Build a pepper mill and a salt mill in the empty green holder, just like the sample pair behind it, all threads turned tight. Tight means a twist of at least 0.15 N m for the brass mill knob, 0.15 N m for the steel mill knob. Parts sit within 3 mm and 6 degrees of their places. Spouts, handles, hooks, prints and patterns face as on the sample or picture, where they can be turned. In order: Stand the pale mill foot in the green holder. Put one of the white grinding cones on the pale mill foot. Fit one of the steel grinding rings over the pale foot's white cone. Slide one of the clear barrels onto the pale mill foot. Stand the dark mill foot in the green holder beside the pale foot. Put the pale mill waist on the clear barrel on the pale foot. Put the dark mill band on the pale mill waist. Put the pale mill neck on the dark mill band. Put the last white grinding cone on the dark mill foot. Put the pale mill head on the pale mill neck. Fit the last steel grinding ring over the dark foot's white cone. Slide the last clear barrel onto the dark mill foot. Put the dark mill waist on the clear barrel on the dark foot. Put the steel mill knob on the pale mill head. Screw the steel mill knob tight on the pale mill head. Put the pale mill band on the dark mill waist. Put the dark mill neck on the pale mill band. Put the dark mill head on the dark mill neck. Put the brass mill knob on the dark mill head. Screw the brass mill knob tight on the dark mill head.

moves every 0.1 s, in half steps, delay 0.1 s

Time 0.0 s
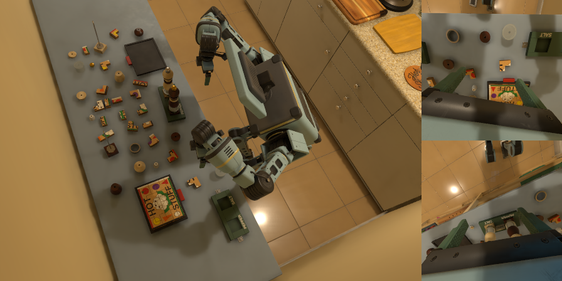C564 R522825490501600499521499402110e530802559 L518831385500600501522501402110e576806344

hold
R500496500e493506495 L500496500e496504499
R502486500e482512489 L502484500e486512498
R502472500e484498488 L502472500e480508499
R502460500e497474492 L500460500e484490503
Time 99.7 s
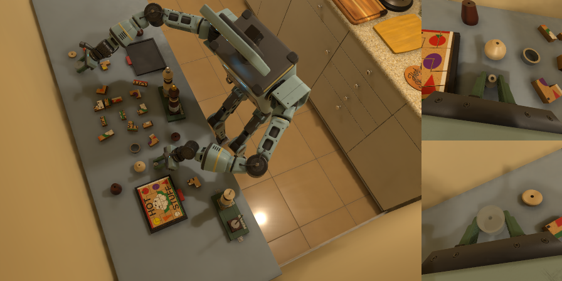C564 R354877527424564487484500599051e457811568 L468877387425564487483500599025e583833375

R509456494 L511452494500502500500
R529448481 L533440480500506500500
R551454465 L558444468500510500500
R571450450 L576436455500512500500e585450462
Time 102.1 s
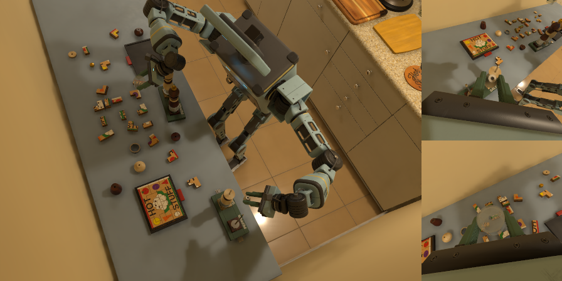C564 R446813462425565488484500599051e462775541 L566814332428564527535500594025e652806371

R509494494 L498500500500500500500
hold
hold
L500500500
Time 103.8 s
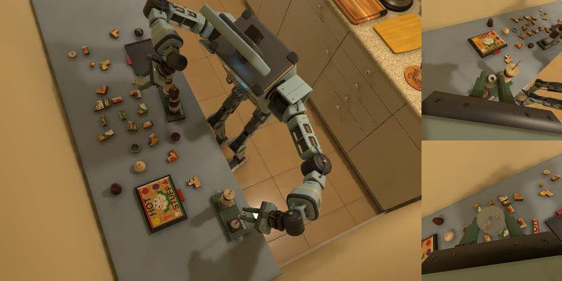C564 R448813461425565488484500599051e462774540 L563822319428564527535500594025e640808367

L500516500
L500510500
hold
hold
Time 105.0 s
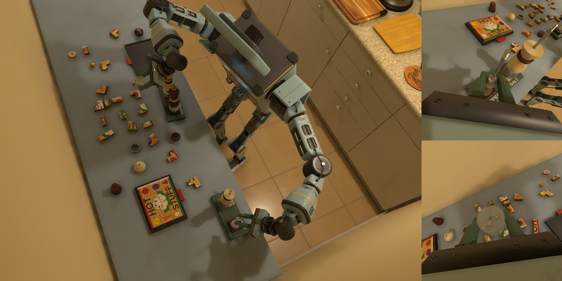C564 R448813461425565488484500599051e462774540 L563852319428564527535500594025e644815368

L500574498
L500562500
L500544500
L500528500500500500516
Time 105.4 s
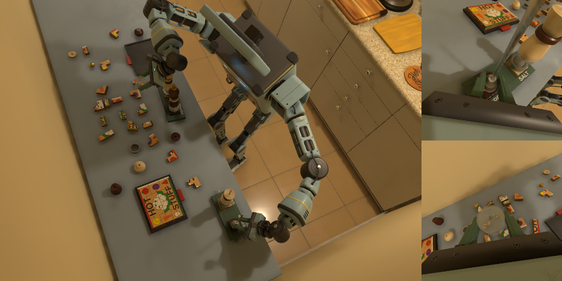C564 R448813461425565488484500599051e462774540 L563866318428564527535500593025e642820368

L500512502
hold
hold
hold
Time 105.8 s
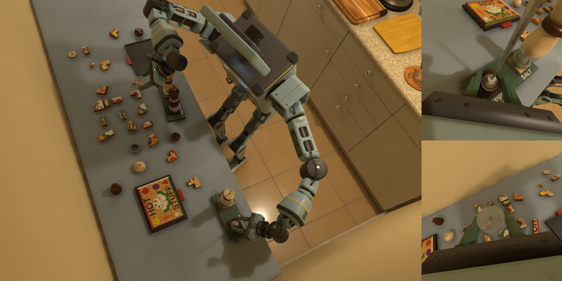C564 R448813461425565488484500599051e462774540 L563867319428564527535500593041e642820368

hold
L523486490
L542472483
L540456485
L523442494500498500531
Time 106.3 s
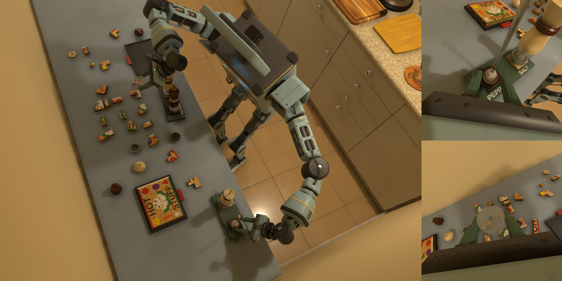C564 R448813461425565488484500599051e462774540 L570862316428564527535500594041e645818369

L491424510500496500500
L463410524500496500500
R500500500 L449396533500496500500
L443390536500494500500
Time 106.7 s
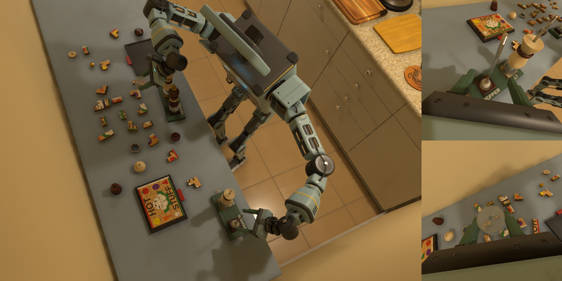C564 R448813461425565488484500599051e462774540 L564843320428564525532500595072e647813369

L441388536500494500500e487470494
L439388536500496500500e474468490
L435398537500496500500
L432416540500494500500
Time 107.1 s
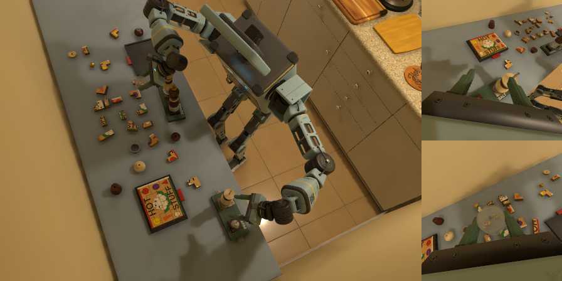C564 R448813461425565488484500599051e462774540 L550819328427565522529500596072e642807367

L422448545500494500500
L417486550500494500500
L408524556500494500500
L404550558500494500500
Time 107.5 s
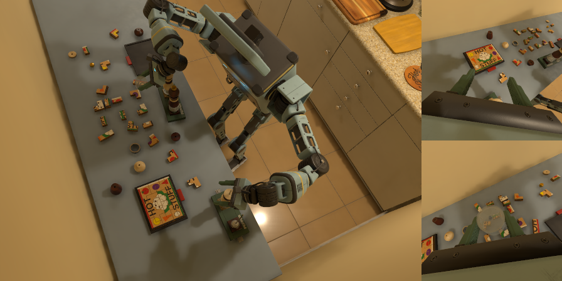C564 R448813461425565488484500599051e462774540 L532815339426565518524500597072e634806365

L402560559500494502500
L402562559500494502500e452512494
L402562559500494500500e444510495
L402560559500494500500e437512496
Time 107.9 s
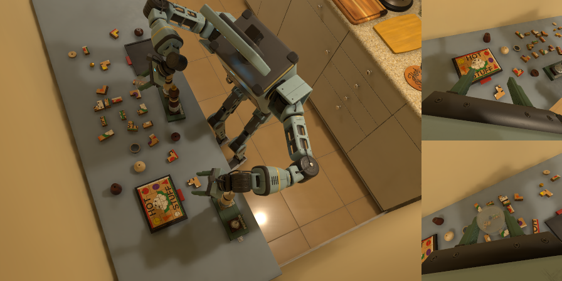C564 R448812461425565488484500599051e462774540 L510828352425564515520500598072e623809364

L402564559500494500500e425516498
L402558559500494500500e419514503
L402560559500494500500e414514508
L404560558500494500500
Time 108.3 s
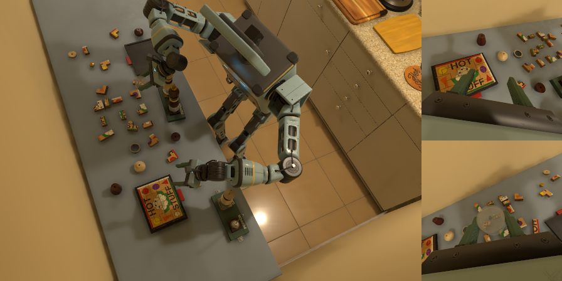C564 R448813461425565488484500599051e462774540 L488841365425565512515500599072e606812365

L402562559500494500500
L402560559498494502500
L408558556498494500500
L419550548500494500500
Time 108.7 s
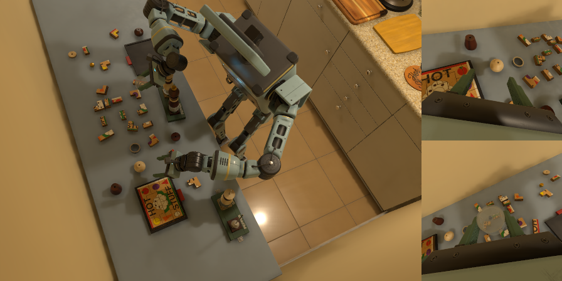C564 R448813461425565488484500599051e462774540 L467855378424565509512500599072e585817370

L444534531
L468522517
L485510507
L491508506
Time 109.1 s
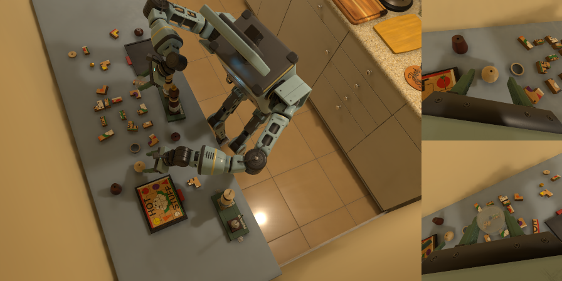C564 R448813461425565488484500599051e462774540 L458860383424564508510500599072e576820375

L494504503
hold
hold
hold
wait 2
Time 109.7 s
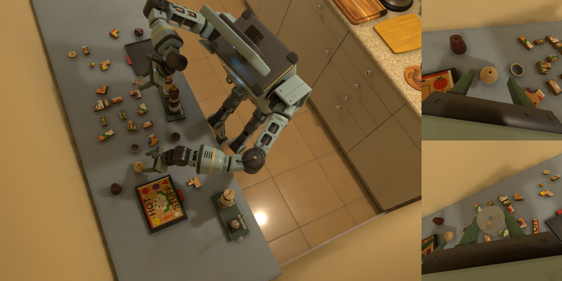C564 R448813461425565488484500599051e462774540 L458861383424564508510500600072e576820376

hold
L488518500500498500500
L474538500
L464556502
L462560502
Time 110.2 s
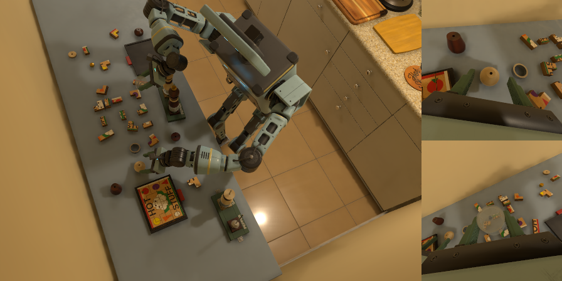C564 R448813461425565488484500599051e462774540 L453868383424565507509500600072e571824380

L472554503
L484536501
L494518499
hold
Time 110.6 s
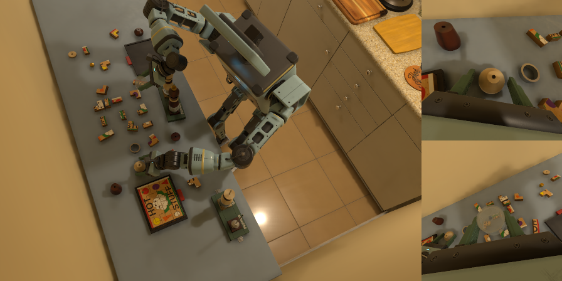C564 R448813461425565488484500599051e462774540 L449877383424565507509500600072e566829384

hold
L500500500500500500475
hold
hold
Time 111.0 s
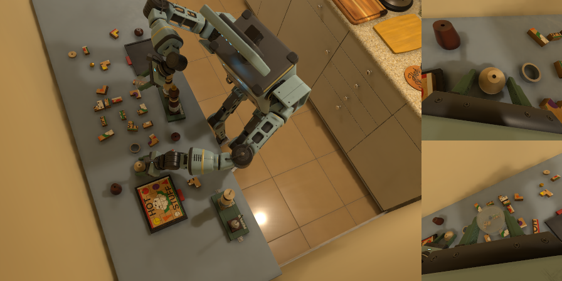C564 R448813461425565488484500599051e462774540 L449877383424565507509500600054e566829384

hold
hold
hold
L504476497500498500500
L511452494500494500500
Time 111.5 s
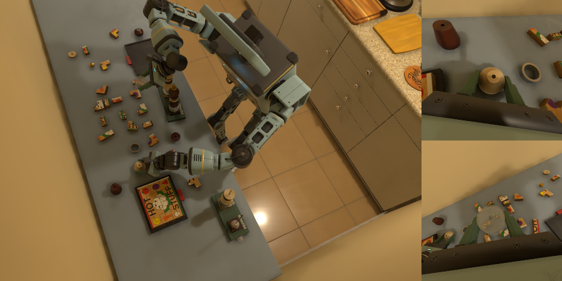C564 R448813461425565488484500599051e462774540 L449875383424565507509500600051e566828384

L533442480500482500500
L559444466500468500500
L578440455500456500500
L589436449500450500500
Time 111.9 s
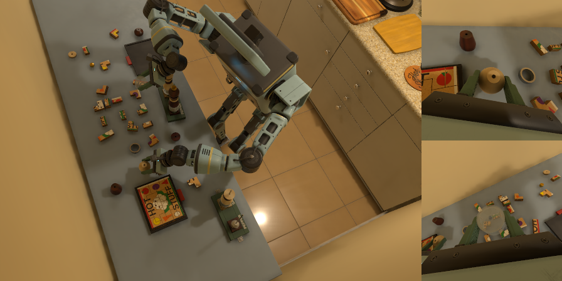C564 R448813461425565488484500599051e462774540 L460862377424564489486500599051e578820374

L592436446500448500500
L592434444502446500500
L594434446502446500500
L596434446500446500500
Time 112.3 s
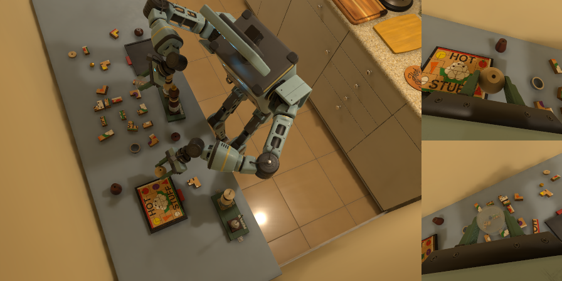C564 R448813461425565488484500599051e462774540 L481847365433564461449500586051e592814368

L597436448500448498500
L599434447500446498500
L599436447502446498500
L599434449502446500500e530462495
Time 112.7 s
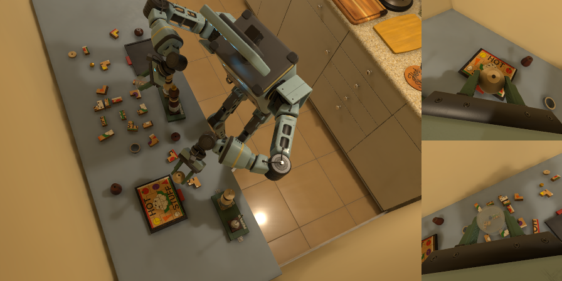C564 R448813461425565488484500599051e462774540 L502833354453563438420500560051e600808365

L599434451502446498500e526460498
L599436451500448498500e526468498
L590442457502452498500e520474499
L579452465502458498500e518478499
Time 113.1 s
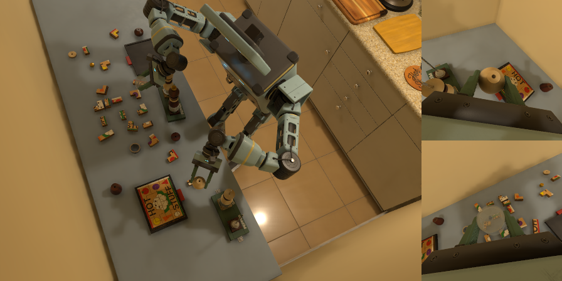C564 R448813461425565488484500599051e462774540 L523819344480564426403499526051e606801365

L553464477502472500500e509474503
L528482487500484498500e508484501
L515488491500492498500e504484501
L509498494502494498500e502486500
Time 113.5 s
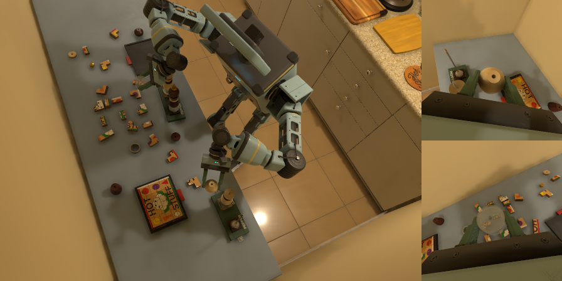C564 R448813461425565488484500599051e462774540 L532814340491564424401500511051e608797365

L506492497
hold
L500502500500500500500
hold
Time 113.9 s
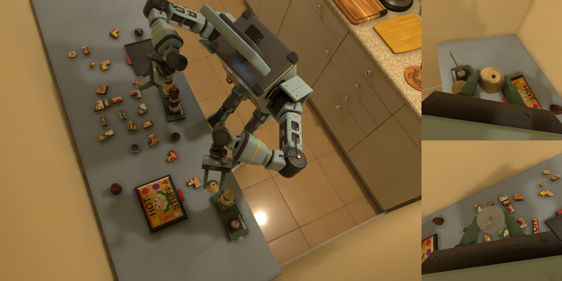C564 R448813461425565488484500599051e462774540 L532813340493564424400500509051e609796365

hold
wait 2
L516502501
L537504502
L555508503
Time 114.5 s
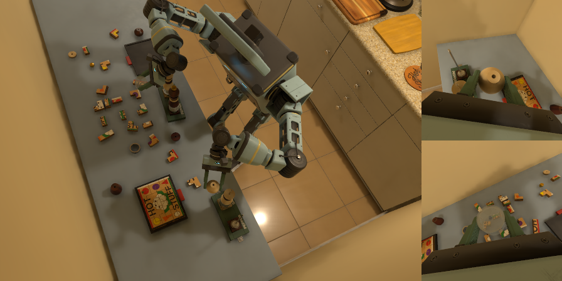C564 R448813461425565488484500599051e462774540 L535814340493564424400500510051e612796365

L565510503
L565512501
L559512500
L543512501
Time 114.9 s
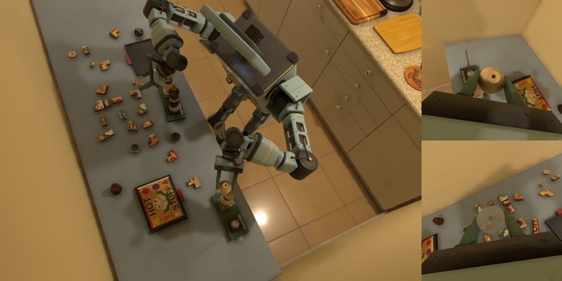C564 R448813461425565488484500599051e462774540 L548816341492564424400500510051e626799365

L525514502
L508514501
L502514500
L500514500
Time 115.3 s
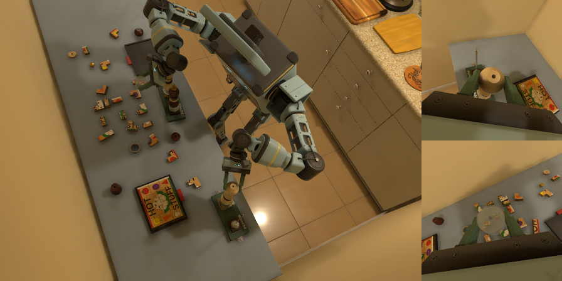C564 R448813461425565488484500599051e462774540 L553819341493564424400500510051e629801365

L500516500
L500516500
L500516500
L500510500
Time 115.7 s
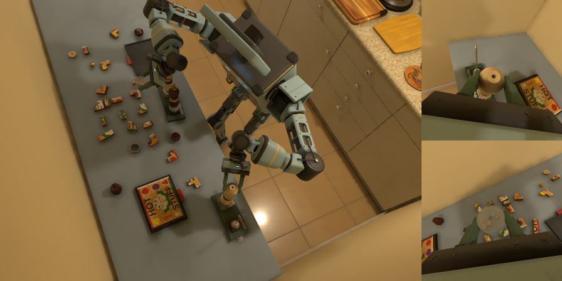C564 R448813461425565488484500599051e462774540 L553822341493564424400500509051e630802365

hold
hold
L500520500
L500538500e508506501
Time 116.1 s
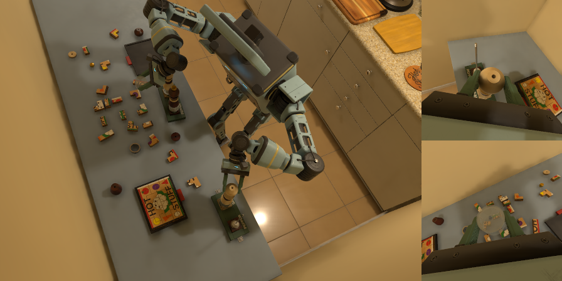C564 R448813461425565488484500599051e462774540 L553823341493564424400500510051e630803365

L500540500
L498532500500500502500
L500530502
L500518502500500500516
